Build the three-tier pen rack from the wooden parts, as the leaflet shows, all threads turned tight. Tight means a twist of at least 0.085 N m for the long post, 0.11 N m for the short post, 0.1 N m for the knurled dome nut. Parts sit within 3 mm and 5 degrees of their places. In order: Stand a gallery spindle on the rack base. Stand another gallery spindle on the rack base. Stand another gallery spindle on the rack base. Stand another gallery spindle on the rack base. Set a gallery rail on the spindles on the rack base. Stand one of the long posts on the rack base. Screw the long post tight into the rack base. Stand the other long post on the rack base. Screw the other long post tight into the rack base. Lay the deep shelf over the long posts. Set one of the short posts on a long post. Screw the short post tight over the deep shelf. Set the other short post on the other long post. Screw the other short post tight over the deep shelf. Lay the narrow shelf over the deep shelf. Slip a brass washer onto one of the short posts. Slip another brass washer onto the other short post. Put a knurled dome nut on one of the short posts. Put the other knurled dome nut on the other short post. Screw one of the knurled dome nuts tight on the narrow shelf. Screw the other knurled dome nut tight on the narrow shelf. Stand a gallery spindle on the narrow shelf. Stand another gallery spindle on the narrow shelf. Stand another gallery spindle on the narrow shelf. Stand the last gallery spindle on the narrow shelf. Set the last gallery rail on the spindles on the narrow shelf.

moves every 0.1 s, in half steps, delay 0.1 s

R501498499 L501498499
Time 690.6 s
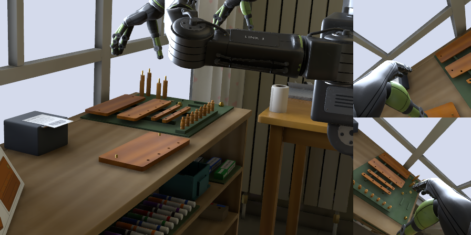C515 R545545698499600500405499532096t515488623i521606624m504606625r487607622l472604602e642495715 L478556630500600500595500467096t515512623i521394624m504394625r487393622l472396602e510537551

R501492499 L501492499
R503478497e500482500 L501478496e500482500
R501460496e500462500 L501462496e500464500
R501448496e499452499 L500448497e500452500
R500448497e499454499 L500446497e500452503
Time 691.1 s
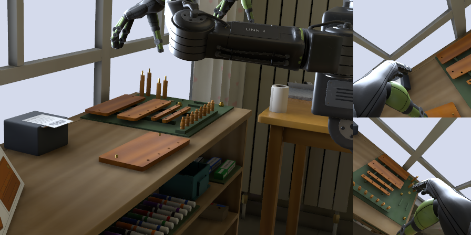C515 R546538698499600500405499532096t515488623i521606624m504606625r487607622l472604602e642488715 L478549630500600500595500467096t515512623i521394624m504394625r487393622l472396602e510531551

R501450499e499456499 L501450499e501456501
R501458499e500458500 L503460497e500460500
R501472496e497464503 L503474497e500468497
R501488496
hold
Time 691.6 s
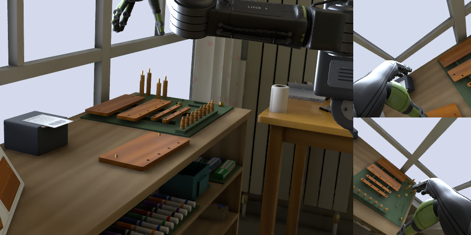C515 R545529698499600500405499532096t515488623i521606624m504606625r487607622l472604602e642479715 L478540630500600500595500467096t515512623i521394624m504394625r487393622l472396602e510522551

hold
hold
hold
hold
L503500497501502499500
L506508497503502494500
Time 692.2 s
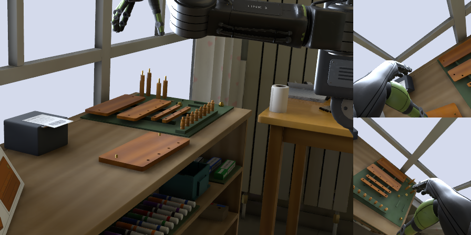C515 R545529698499600500405499532096t515488623i521606624m504606625r487607622l472604602e642479715 L479540630500600500594500467096t515512623i521394624m504394625r487393622l472396602e510522551

L510518496506504491500
L514524494507508487500e500534489
L517532491508510483500e500542489
L520538491510512482500e503552483
L524542490514512480500e505558477
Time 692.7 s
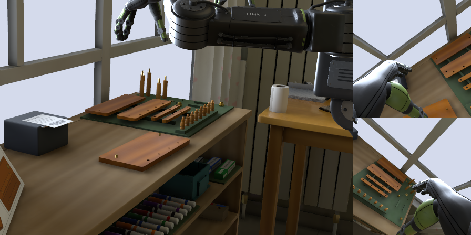C515 R545529698499600500405500532096t515488623i521606624m504606625r487607622l472604602e642479715 L482547630512599505592491461096t515512623i521394624m504394625r487393622l472396602e510531548

L528548486517512477500e508560472
L529550479518514473500e514570466
L531546474521514473500e519574463
L532546470522512474500e526578459
L534544466524510476500e532574453
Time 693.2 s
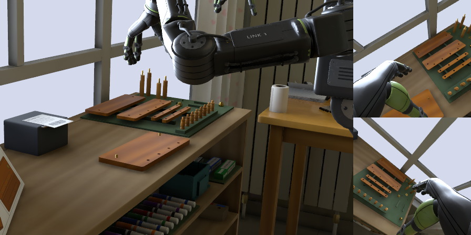C515 R545529698499600500405500532096t515488623i521606624m504606625r487607622l472604602e642479715 L490560626535592518583479447096t515512623i521394624m504394625r487393622l472396602e515550538

L534542457525510477500e539574449
L533540452525508477500e546572447
L532536447527506479500e553568446
L532532445527504481500e559560443
L532528439524500484500e562554440
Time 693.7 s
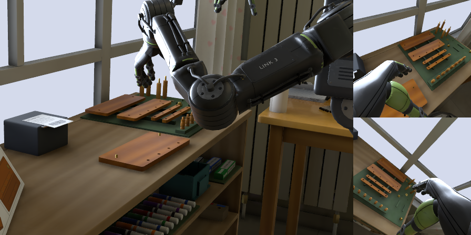C515 R545529698499600500405499532096t515488623i521606624m504606625r487607622l472604602e642479715 L500570614554576535574477436096t515512623i521394624m504394625r487393622l472396602e528568524

L532524436523498488500e564546440
L532522436520498491500e567536440
L532518436518498493500e567526443
L532514436517498494500e567518446
L531510440514498497500e565512448
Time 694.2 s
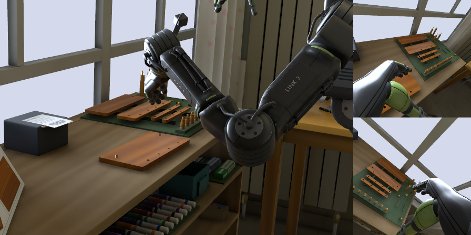C515 R545529698499600500405499532096t515488623i521606624m504606625r487607622l472604602e642479715 L508576598559563550573484434096t515512623i521394624m504394625r487393622l472396602e546577507

L531506446510498498500
L531502449508498500500
L531500454508498500500
L528498460507498501500e545490463
L524498467e536484466
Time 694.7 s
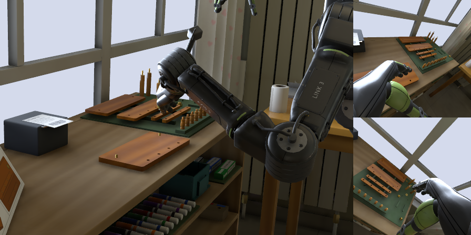C515 R545529697499600500405499532096t515488623i521606624m504606625r487607622l472604602e642479715 L516577585558558557575490434096t515512623i521394624m504394625r487393622l472396602e561577496

L521496473501500501500e531484471
L518496479503500503500e527488479
L515496481e522490483
L511496486e514490486
L508496491e508492491
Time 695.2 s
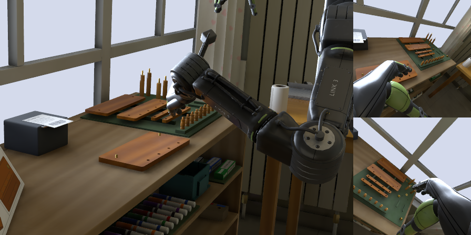C515 R546529697499600500405499532096t515488623i521606624m504606625r487607622l472604602e642479715 L521576578557557559575493435096t515512623i521394624m504394625r487393622l472396602e568574490

Le504498496
L501498499
hold
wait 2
R501500501
R503504503500498500500
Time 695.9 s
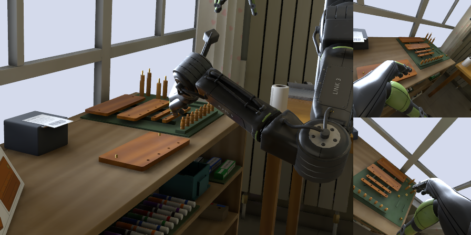C515 R546529698499600500405499532096t515488623i521606624m504606625r487607622l472604602e642479715 L522576578557557559575493434096t515512623i521394624m504394625r487393622l472396602e568573489

R504510504500496500500e502518513
R507518507500494500500e503530520
R509526508500492497500e502542527
R510532513500490497500e503554531
R511538514500490500500e506568534
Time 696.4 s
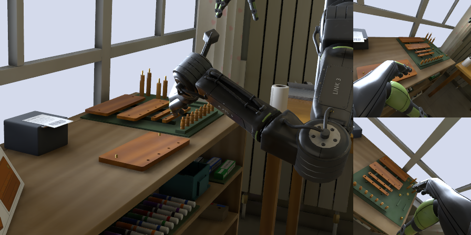C515 R547535700501600500403501526096t515488623i521606624m504606625r487607622l472604602e643488721 L522576578557557559575492434096t515512623i521394624m504394625r487393622l472396602e568573489

R513542513500490500500e507578535
R516548513500488500500e507588532
R516552513501488501500e512598528
R516554510501488501500e509606523
R516554510500490503500
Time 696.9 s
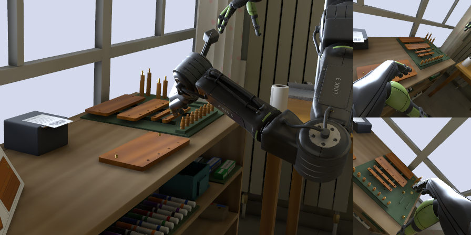C515 R551548703499600500401499516096t515488623i521606624m504606625r487607622l472604602e645513729 L522576578557557559575493434096t515512623i521394624m504394625r487393622l472396602e568573489

R517556508501492504500
R517556505501494504500
R517554503501496504500
R517550503
R518548501500500503500e512592473
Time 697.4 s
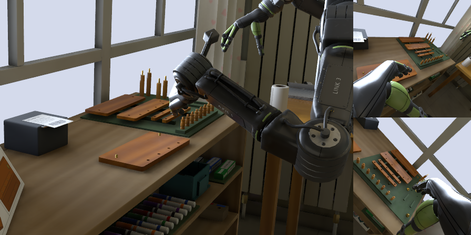C515 R555563705495600501401495511096t515488623i521606624m504606625r487607622l472604602e649543727 L522576578557557559575492434096t515512623i521394624m504394625r487393622l472396602e568573489

R518544498500502503500e512590467
R517540497500504503500e510580465
R514534497e508564466
R513530498500502500500e507554470
R511522497500504500500e505542474
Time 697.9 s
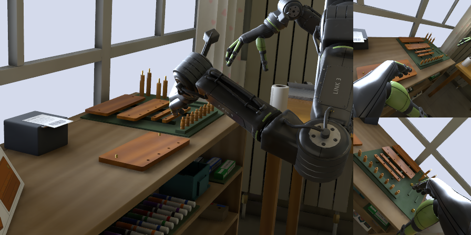C515 R560574705493600501401493513096t515488623i521606624m504606625r487607622l472604602e652563718 L522576578557557559575493434096t515512623i521394624m504394625r487393622l472396602e568573489

R508516497e505530480
R504508499e501520487
R503504500e500508494
hold
hold
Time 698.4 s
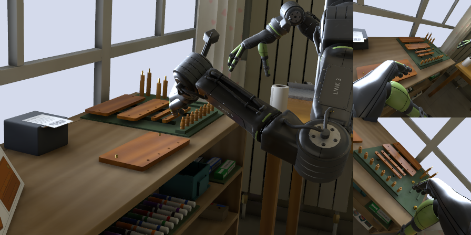C515 R561576704493600501401493515096t515488623i521606624m504606625r487607622l472604602e652568715 L522576578557557559575493434096t515512623i521394624m504394625r487393622l472396602e568573489

hold
B501504505
B505515518
B510529536
L493502490503500500500 B513542551
B515550561
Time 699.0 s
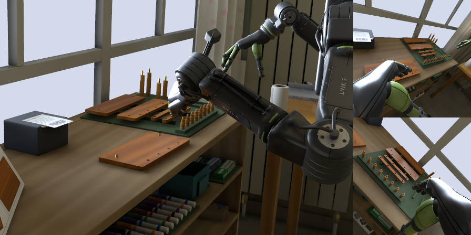C515 R549577694493600500401493508096t515488623i521606624m504606625r487607622l472604602e634567709 L519575565552558562580493440096t515512623i521394624m504394625r487393622l472396602e572573476

L497502494 B516554566
B516552564
B514546556
B511536544
B507522528
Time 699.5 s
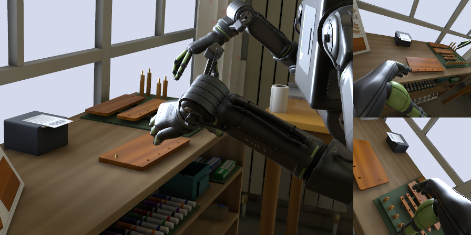C515 R513576651494600499401494485096t515488623i521606624m504606625r487607622l472604602e596567687 L513576518537557573591493459096t515512623i521394624m504394625r487393622l472396602e585573447

hold
hold
hold
hold
hold
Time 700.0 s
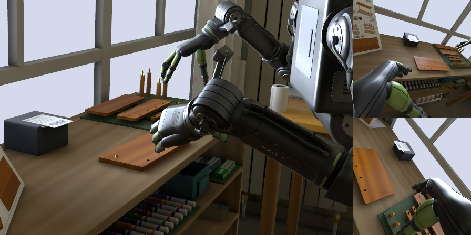C515 R510576647493600498402493482096t515488623i521606624m504606625r487607622l472604602e593568685 L514576514535557574592493462096t515512623i521394624m504394625r487393622l472396602e587573445

hold
hold
hold
hold
Lt501500500i500499500
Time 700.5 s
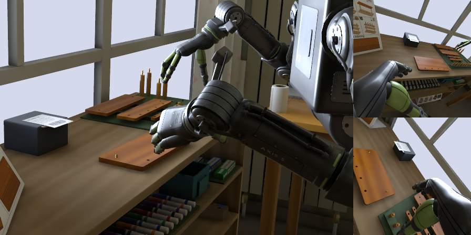C515 R510576646493600499402493482096t515488623i521606624m504606625r487607622l472604602e593568685 L514576513535557574592493462096t515512623i521394624m504394625r487393622l472396602e587573445

Lt524485503i501491496m500495499r500499500
Lt552455494i503480490m500483497r499490497l499497498
Lt558426475i505465475m500470490r497479491l496495496
Lt531410456i505468474m500462481r496475486l491488490
Lt495425457i503481483m500475486r496474481l489482483
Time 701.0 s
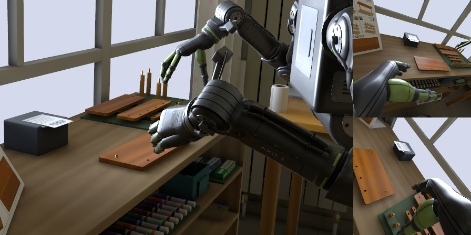C515 R510576646493600499402493482096t515488623i521606624m504606625r487607622l472604602e593568685 L514576513535557574592493462074t574459612i525370610m504370620r486378616l470394601e587573445

Lm500486489
Lt483482490i501497496m501493493r499490491l496491490
Lt491494497i500497497r500496495l498497496
Lt494496499l499498497
Rr500497501
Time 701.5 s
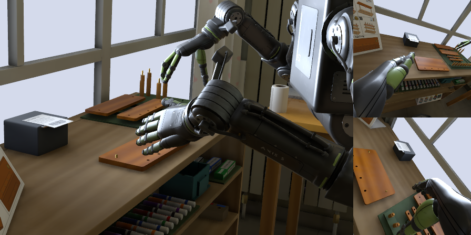C515 R510576646493600499402493482096t515488623i521606624m504606625r487607622l472604602e593568685 L514576513535557574592493462031t558398576i526357598m505347602r483356598l461380588e587573445

Ri501500500m501500500r500476499l501488505
Ri502500500m502500500r501442481l504457504 Lt499499499i500499499
Rr502439455l507437481
Ri502500500r503461449l506449456 Li500501500
Rl503476456
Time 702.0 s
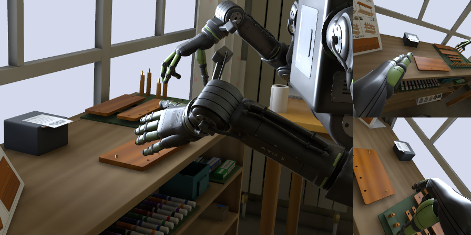C515 R510576646493600499402493482096t515488623i523605624m506606625r489544592l477549597e593568685 L514576513535557574592493462030t556396575i526356596m505346602r483356597l461379588e587573445

Rl500498475
Rl500500494 Li500499499
R500504500500498500500t500508501i500489501m500492500r500500496l500501497
R500522500500492500500t500512501i500485501m500488500
R501544501500484500500t500514501i500487500m500488500
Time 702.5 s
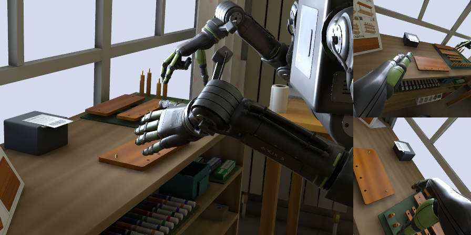C515 R510577646493600499402493481094t515492624i524599626m506602625r490540567l478538561e594569684 L514576513535557574592493462030t556396575i526356596m505346602r483356597l461379588e587573445

R501566501500476500500t500512500i500489500m500488500
R501574501500472500500t500513500i500488500m500488500
R501566501500476500500t500513500i500487500m500488500
R501548501499482501500t500513500i500488500m500488500
R501524501t500511500i500488500m500488500
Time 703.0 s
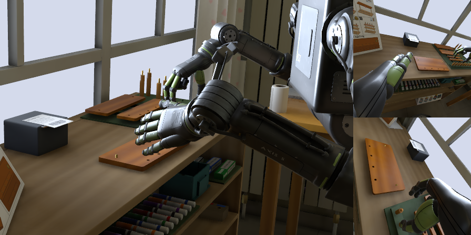C515 R510594646494600497408493461053t515512624i524579625m506583625r490540566l478539560e602573679 L514576513535557574592493462030t556396575i526356596m505346602r483356597l461379588e587573445

Rt500509500i500495500m501488500
Rt500508500i500495500m501495500
Rt500502500i500497500m500495500
Rt500503500m500497500
Rt500504499i500497499m500496499l501500499
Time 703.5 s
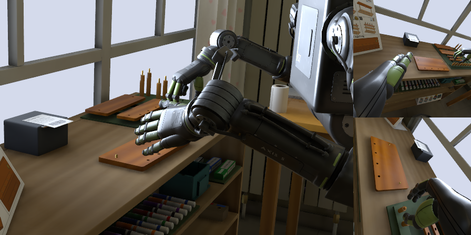C515 R510596646494600497409493459031t515524624i524569625m506570625r490540566l478539560e602574679 L514576513535557574592493462030t556396575i526356596m505346602r483356597l461379588e587573445

R499498499t500501500i500499500m500498500
Rt500505499i500497499m500497499
Rt500499500i500501500m500500501
Rt500500501i500501500
Rt500499501
hold
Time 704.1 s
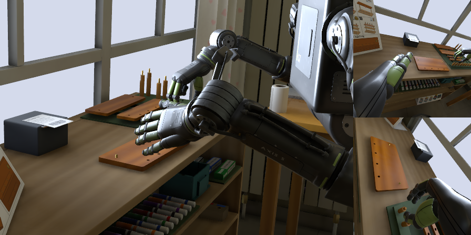C515 R510596646494600497409493459026t515526625i524567625m507568626r490540566l479539559e602574679 L514576513535557574592493462030t556396575i526356596m505346602r483356597l461379588e587573445

R499508501
R499520501501498499500m500500499
R499532501
R499538501
R500536500
R500526500
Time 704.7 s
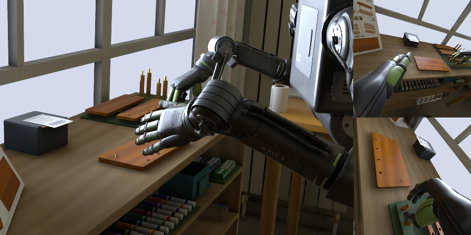C515 R510603647494600497409494458026t515526625i524567625m506567625r490540566l479539559e604576677 L514576513535557574592493462030t556396575i526356596m505346602r483356597l461379588e587573445

R500514500
R500506500
R500502500
hold
Rt500504499i500499500m500498500
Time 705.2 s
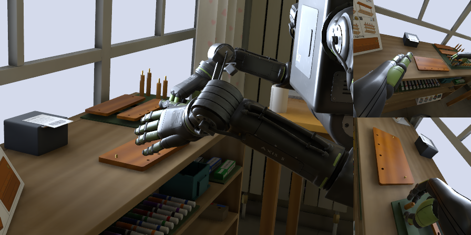C515 R510606647494600497409494458025t515527625i524567625m506567625r490540566l479539559e605576676 L514576513535557574592493462030t556396575i526356596m505346602r483356597l461379588e587573445

Rt500506499i500496500m500496500
hold
Rt500504500i500496500m500496500
Ri500496500m500496500
Rt500502500i500496500m500496500
Rt500503500i500496500m500496500
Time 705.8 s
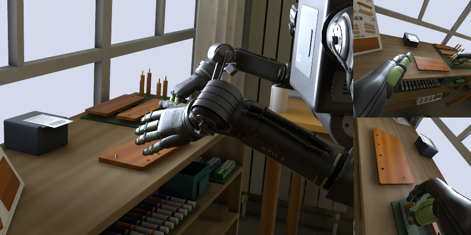C515 R510606647494600497409494458013t515533624i524561625m506561625r490540566l479539559e605576676 L514576513535557574592493462030t556396575i526356596m505346602r483356597l461379588e587573445

Rt500503500i500496500m500496500
Rt500503500i500496500m500496500
Rt500504500i500495500m500495500
Rt500499500i499500500m500495500
Rt500502499i499499499m500499499
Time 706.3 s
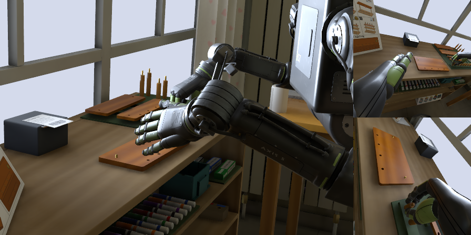C515 R510606647494600497409493458006t515535625i524557626m507555626r490540566l479539559e605576676 L514576513535557574592493462030t556396575i526356596m505346602r483356597l461379588e587573445

Rt501507497i499497498m500499498r500501498l500500499
Rt501509498r500500497l500500497
Rt500507498
R500496500r500500497
R500490500i499496499r500500497l501501498
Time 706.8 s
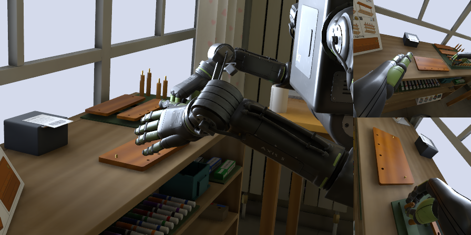C515 R510606647494600497409494458005t515537624i524558625m507556624r490540563l479539557e605576676 L514576513535557574592493462030t556396575i526356596m505346602r483356597l461379588e587573445

R500484500m499498499l501501498
R499480499r500500497l501501498
R496466496t501506498l500500498
R490450490500502500500i499495498r500501498l500500498
R470452468500506500500r500501498l500500498
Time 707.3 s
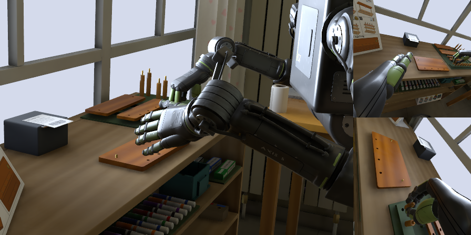C515 R509598646494600497409493459005t515537624i524558625m506556624r491540559l479540553e601574679 L514576513535557574592493462030t556396575i526356596m505346602r483356597l461379588e587573445

R449468441500510500500m500498499l500501498e414506508
R437480424500512500500i499495499r499501498e395520490
R437484416500514500500t502507498e389530473
R443486410501514501500t502508498m500497500r499501499l500501499e392538453
R448488407500514503500r500502499
